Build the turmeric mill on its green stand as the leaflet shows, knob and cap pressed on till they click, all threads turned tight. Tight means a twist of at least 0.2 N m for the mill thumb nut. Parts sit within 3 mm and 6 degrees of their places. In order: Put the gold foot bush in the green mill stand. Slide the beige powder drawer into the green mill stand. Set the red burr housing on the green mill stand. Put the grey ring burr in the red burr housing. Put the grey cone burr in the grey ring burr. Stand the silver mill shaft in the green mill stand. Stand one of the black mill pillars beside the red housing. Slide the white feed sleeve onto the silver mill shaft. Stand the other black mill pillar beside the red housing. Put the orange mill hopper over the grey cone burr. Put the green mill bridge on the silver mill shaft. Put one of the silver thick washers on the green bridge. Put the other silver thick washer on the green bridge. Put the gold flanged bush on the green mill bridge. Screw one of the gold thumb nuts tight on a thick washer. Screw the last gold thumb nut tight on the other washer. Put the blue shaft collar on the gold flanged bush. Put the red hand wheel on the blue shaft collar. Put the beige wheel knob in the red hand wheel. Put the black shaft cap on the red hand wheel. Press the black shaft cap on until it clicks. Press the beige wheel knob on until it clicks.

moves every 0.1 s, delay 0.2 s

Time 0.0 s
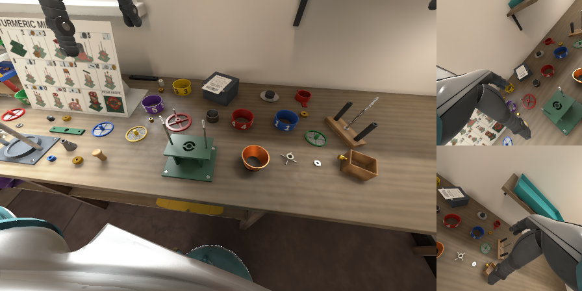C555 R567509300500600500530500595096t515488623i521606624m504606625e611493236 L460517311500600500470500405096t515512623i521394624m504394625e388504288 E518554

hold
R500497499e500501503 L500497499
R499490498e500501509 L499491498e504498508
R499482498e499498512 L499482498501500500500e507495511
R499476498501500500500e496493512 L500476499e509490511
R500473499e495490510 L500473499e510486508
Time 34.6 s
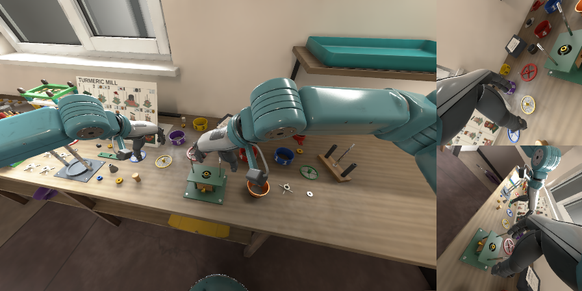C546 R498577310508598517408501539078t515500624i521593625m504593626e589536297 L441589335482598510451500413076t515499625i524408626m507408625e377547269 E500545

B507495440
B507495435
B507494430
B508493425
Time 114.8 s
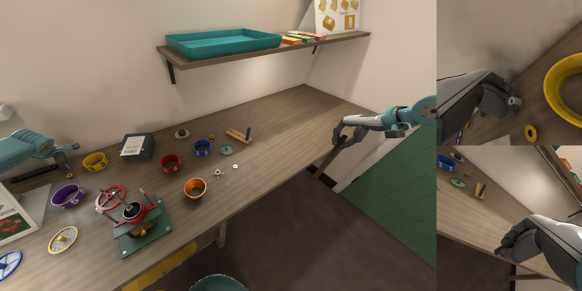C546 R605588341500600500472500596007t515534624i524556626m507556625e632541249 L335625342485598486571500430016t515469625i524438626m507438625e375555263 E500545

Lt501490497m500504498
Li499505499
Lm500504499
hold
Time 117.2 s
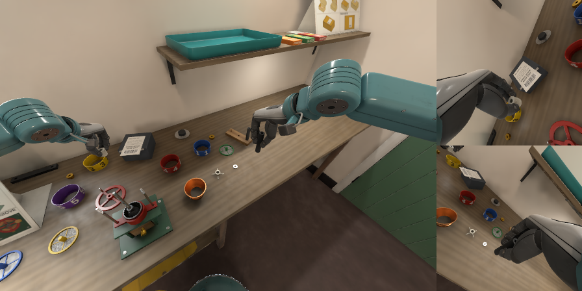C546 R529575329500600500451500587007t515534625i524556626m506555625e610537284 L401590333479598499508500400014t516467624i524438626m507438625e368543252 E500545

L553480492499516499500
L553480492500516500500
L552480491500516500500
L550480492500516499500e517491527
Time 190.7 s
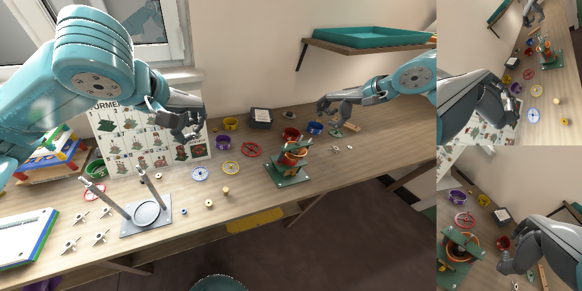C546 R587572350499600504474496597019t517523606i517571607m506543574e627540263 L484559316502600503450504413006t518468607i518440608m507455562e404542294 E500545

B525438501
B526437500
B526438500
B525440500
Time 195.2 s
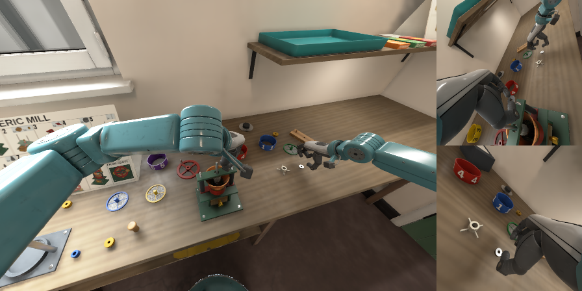C546 R590621347499600503472496596019t517523606i517571607m506543574e627554259 L509585317502600503452503413006t518468607i518440608m507455562e425555299 E500545

L500505501e498500500
L500505501e498499500
L500505501
L500505500
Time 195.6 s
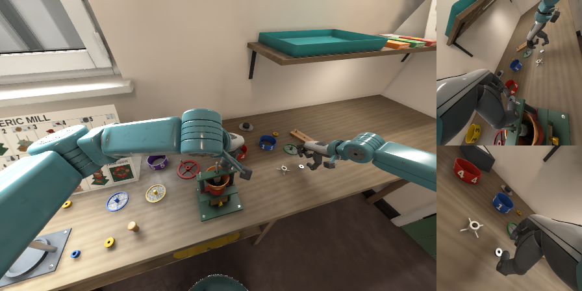C546 R590621347499600503472496596019t517523606i517571607m506543574e627554259 L509587317501600503452503413006t518468607i518440608m507455562e425556299 E500545

L500506500
L500507500t499495497i501507497
L500506500t499496497i501506497
L500505500t499497498
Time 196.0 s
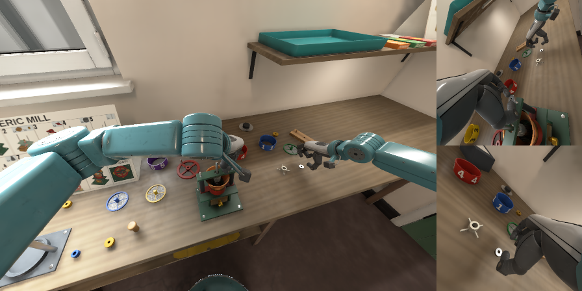C546 R590621347499600503472496596019t517523606i517571607m506543574e627554259 L509589317502600503452503413005t517468606i518440608m507455562e424556299 E500545

L501505500t500498498i501505497
L501505500
L501504500t500498499i501504498
Lt500499500i500501500
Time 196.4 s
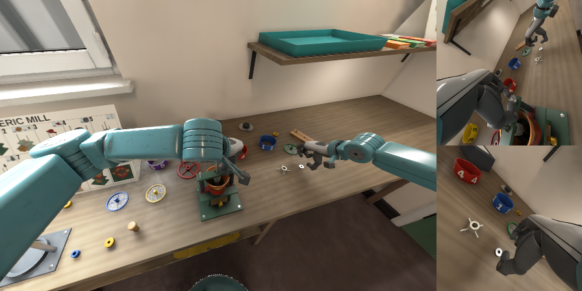C546 R590621347499600503472496596019t517523606i517571607m506543574e627554259 L509592317501600503452503412005t516468606i518440608m507455562e424558299 E500545

Lt500501500i500499500
L500501500t500502500i500498500
Lt500503500i500497500
Lt500504500i499495500m500500502
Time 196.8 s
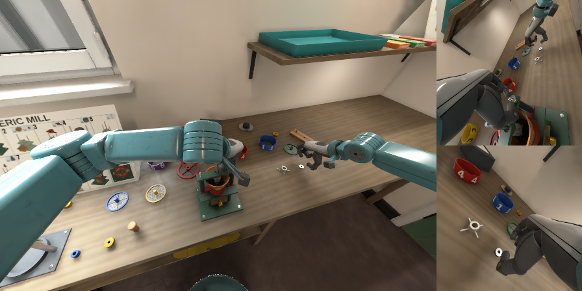C546 R590621347499600503472496596019t517523606i517571607m506543574e627554259 L509592317502600503452504413006t516469606i518439608m507455562e424558298 E500545

L500500500t500507500i499492499m500501506
Lt500505500m500501509
Lt501503500m500502508
Li500499500m500500506
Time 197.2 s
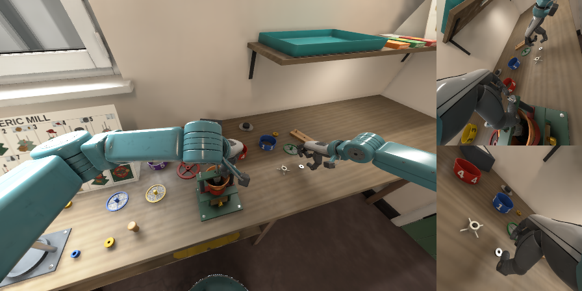C546 R590621347499600503472496596019t517523606i517571607m506543574e627554259 L509592317502600503452503413016t516475606i517432608m507456568e424559298 E500545

hold
Lm500499502
hold
hold
R501507500
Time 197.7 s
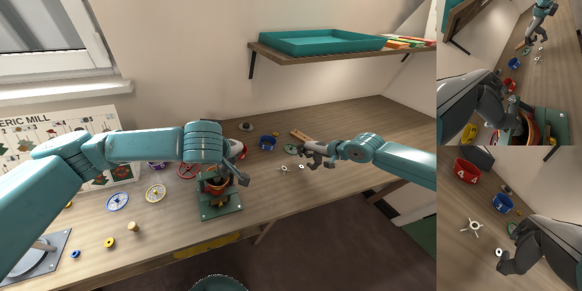C546 R590621347499600503472496596019t517523606i517571607m506543574e627554259 L509592317502600503452503413017t517476606i517431607m507456574e424559298 E500545

R502515500
R502521499
R502521499
R500517500
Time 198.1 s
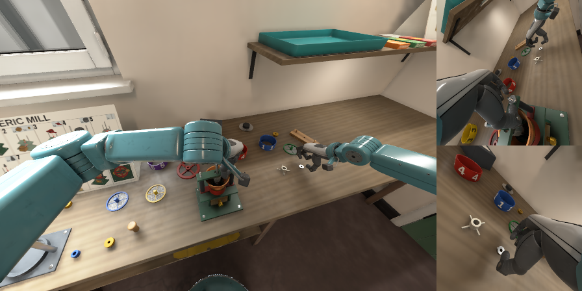C546 R590626347499600503472496596019t517523606i517571607m506543574e626556260 L509592317502600503452503413017t517476606i517431607m506456574e424559298 E500545

R500512500
R500506500
R501503500500501499500
hold
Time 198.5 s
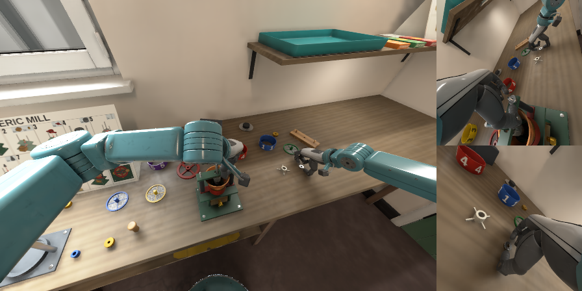C546 R590632347499600503472496596019t517523606i517571607m506543574e625558260 L509592317502600503452503413017t517476606i517431607m506456574e424559298 E500545

R500501500t500505500i500495500
hold
hold
Ri500495500
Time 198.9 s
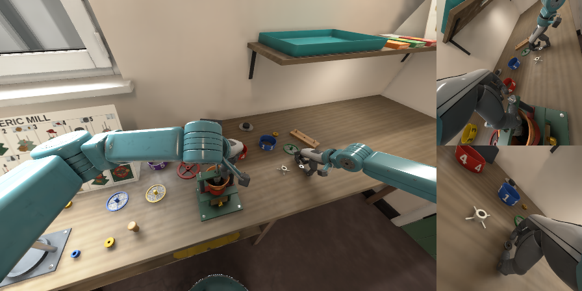C546 R590632347500600503473497596017t517524606i517569607m506543574e625558260 L509592317502600503452503413017t517476606i517431607m506456574e424559298 E500545

hold
Rt501502500i501495500
Rt501503500i501495500
Ri501495500
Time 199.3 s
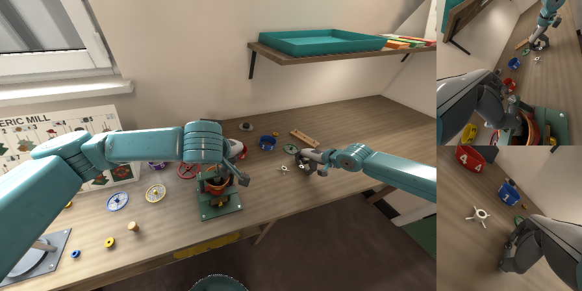C546 R590632347500600503473497596011t517528606i518563607m506543574e625558260 L509592317502600503452503413017t517476606i517431607m506456574e424559298 E500545

Rt500503500i500495500
Rt500501500i500499499
Rt500505498i500496497m500500498
Rt501508496i502493495m500500497
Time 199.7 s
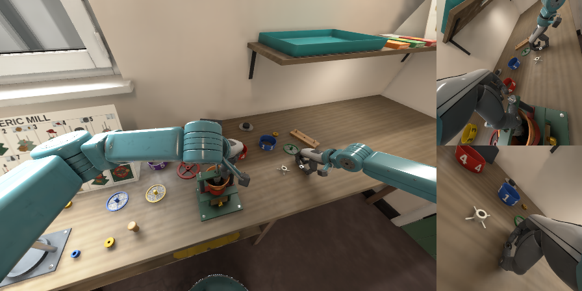C546 R590632347500600503473497596007t517530606i518560608m506543574e625558260 L509592317502600503452503413017t517476606i517431607m506456574e424559299 E500545

Rm500500497
Rt501509496i502490495m500500497
Rm500500497
Rm500500497
Rm500500497
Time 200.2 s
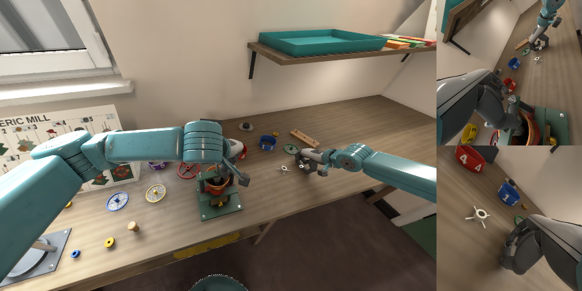C546 R590632347500600503473497596006t518531606i519560608m507543570e625558260 L509592317502600503452503413017t517476606i517431607m506456574e424559299 E500545

hold
Rm500500497e500493504
Re500486507
Re499484509
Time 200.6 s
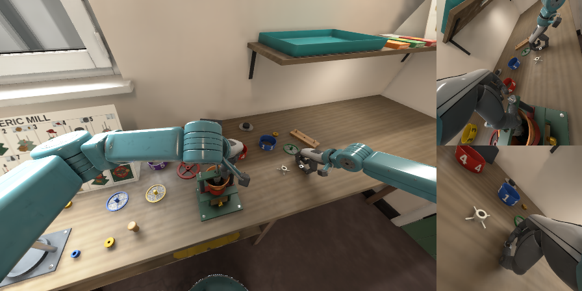C546 R590632347500600503473497596006t518531607i518561608m507544566e625557261 L509592317502600503452503413017t517476606i517431607m506456574e424559299 E500545

Rm500501498e499485508
Re498485509
Re498485508
Re497485508
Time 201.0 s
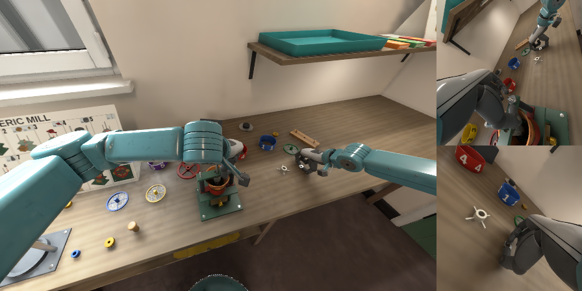C546 R590632347500600503473497596006t518531607i518561608m507544564e625550264 L509592317502600503452503412017t517476606i517431607m506456574e424559299 E500545

Re496485509
Re495484510
Re494483511
Re494483510
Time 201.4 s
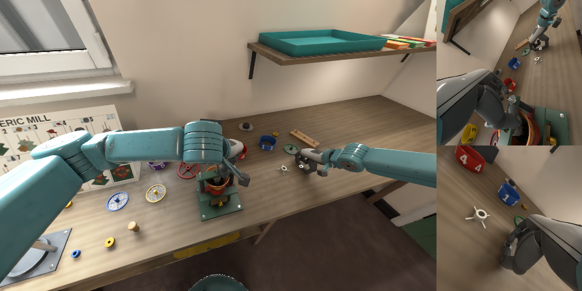C546 R590632347500600504473496596006t518532607i518561608m507545563e624546267 L509593317502600503452503413017t517476606i517431607m506456574e424559299 E500545

Re494485509
hold
hold
hold
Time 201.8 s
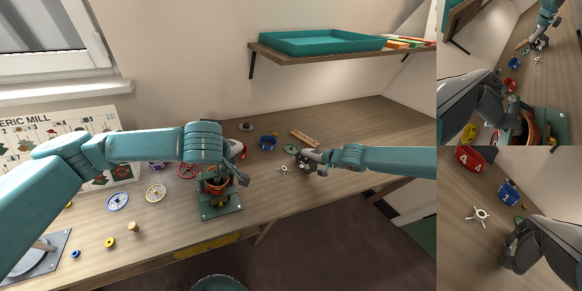C546 R591632347500600504473496596006t518532607i518561608m507545563e622539271 L509593317502600503452503412017t517476606i517431607m506456574e424559298 E500545

R500492500 L500490500
R499482500e504492494 L500479500
R494474498500499501500e508492487 L500470500
R488472495500497501500e509498486 L498468501500498500500
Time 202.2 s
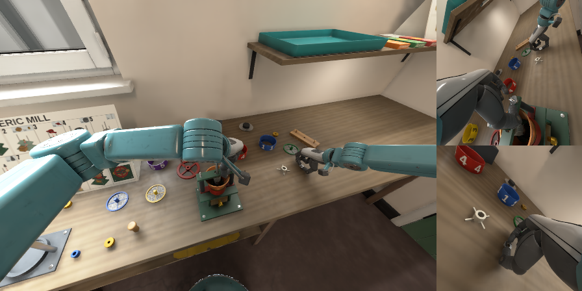C546 R591630346500600503473497596006t518531607i518560608m507545563e621538271 L509590317502600503452503412017t517476606i517431607m506456574e424558298 E500545

R480469492500496500500e511501482 L492470504500495500500
R473467488500496500500e510504483 L483477508499492500500
R467464486500495500500e507501487 L471484514499490500500
R464463485500495500500 L461490519500488500500
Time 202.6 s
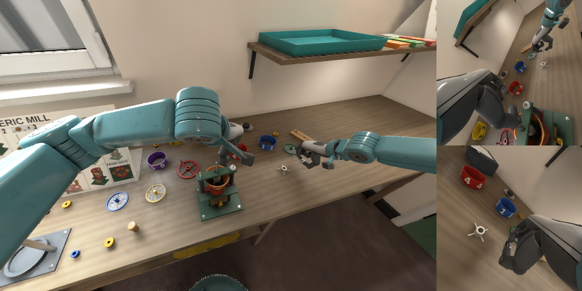C546 R584617344499600503469496595006t518531607i518560608m507545563e625536265 L507577318502600503456503410017t517476606i517431607m506456574e425551300 E500545

R462463484500495500500 L454496522500486500500
R462464484499495500500 L450501524499485501500
R462464484499494500500 L449504525499485501500
R462464484500494501500 L449506524500484500500e467500484
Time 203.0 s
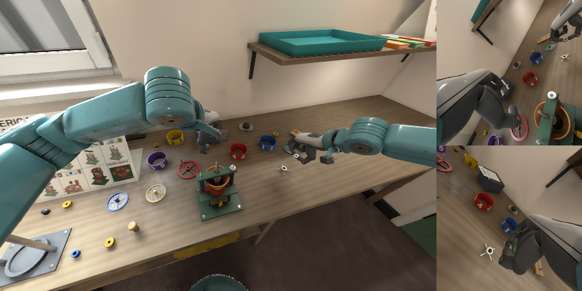C546 R570602338499600504463496593006t518531607i518560608m507545563e627535262 L490574326501600503473503404017t517476606i517431607m506456574e415549298 E500545

R461464483500495501500 L449508524500484500500
R462465484499495500500 L449509525500484500500
R464467485499495500500e488480513 L450511526499485501500
R467470486500495501500e488479511 L451511527499485501500
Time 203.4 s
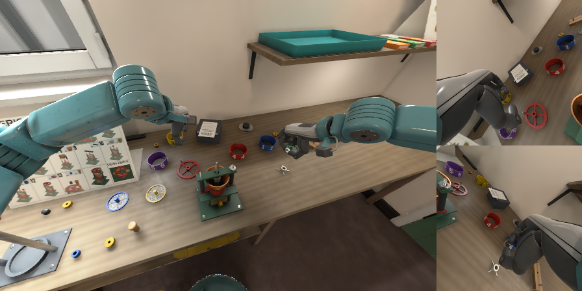C546 R552586330499600503455496589006t518531607i518560608m507545563e624528266 L466578338501600502498502400017t517476606i517431607m506456574e398550290 E500545

R472474488500496501500e488482510 L453513528500484500500
R477478490500497500500 L454514530500484500500
R483484493499498500500 L456516533500484500500
R487488495500498500500 L459517535500485500500
